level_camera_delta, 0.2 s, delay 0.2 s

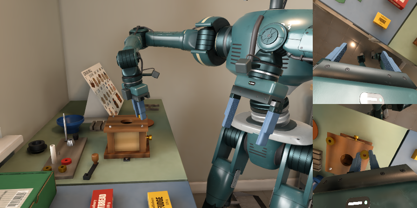R -57 283 835, 18 98 12, 55 0 -83, 23. L 197 212 513, -29 95 -12, -39 0 92, 102. Base. Camera 444, 0 28 96, 100 0 0

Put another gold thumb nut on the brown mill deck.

R501527500500506500490 L500500500 B500500500
